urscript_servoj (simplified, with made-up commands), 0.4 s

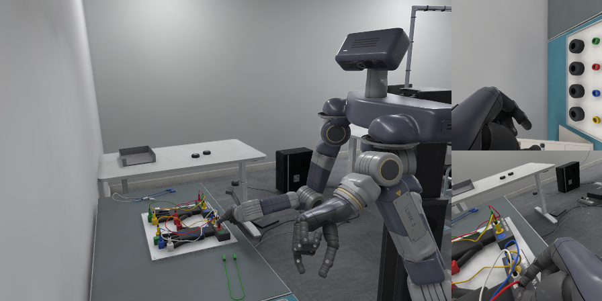R joints 13 19 -48 82 -46 -100 154, 522 -231 838, 73 -26 -63, -34 -94 0, 0, tips 18 39 124, 17 55 125, 7 44 64, -10 41 57, -22 41 52. L joints 96 43 -39 136 50 -104 -41, 319 446 1073, 20 61 -77, -95 31 0, 12, tips 15 -28 125, 15 -67 126, 6 -44 74, -10 -40 66, -22 -39 59. Torso joints 580. Base. Camera 462 993 1451, 2 -97 -25, -100 -1 -4
right: servoj([0.2196, 0.3360, -0.8394, 1.4264, -0.7973, -1.7502, 2.6965])
right: rq_move(255)
right: set_thumb([0.018, 0.039, 0.124])
right: set_index([0.017, 0.055, 0.125])
right: set_middle([0.007, 0.044, 0.064])
right: set_ring([-0.010, 0.041, 0.057])
right: set_little([-0.022, 0.041, 0.052])
left: servoj([1.6690, 0.7548, -0.6814, 2.3812, 0.8795, -1.8155, -0.7092])
left: rq_move(224)
left: set_thumb([0.015, -0.028, 0.125])
left: set_index([0.015, -0.067, 0.126])
left: set_middle([0.006, -0.044, 0.074])
left: set_ring([-0.010, -0.040, 0.066])
left: set_little([-0.022, -0.039, 0.059])
set_torso([0.580])
set_base([0.000, 0.000, 0.0000])

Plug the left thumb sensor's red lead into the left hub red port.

right: servoj([0.2177, 0.3259, -0.8300, 1.3835, -0.7691, -1.7222, 2.7124])
right: set_thumb([0.018, 0.062, 0.114])
right: set_index([0.021, 0.033, 0.115])
right: set_middle([0.007, 0.045, 0.063])
right: set_ring([-0.010, 0.043, 0.056])
right: set_little([-0.021, 0.041, 0.051])
left: servoj([1.6587, 0.7629, -0.6846, 2.3800, 0.8741, -1.8177, -0.6985])
left: rq_move(223)
left: set_middle([0.006, -0.043, 0.074])
left: set_ring([-0.010, -0.041, 0.066])
set_torso([0.579])
set_base([0.000, 0.000, 0.0002])
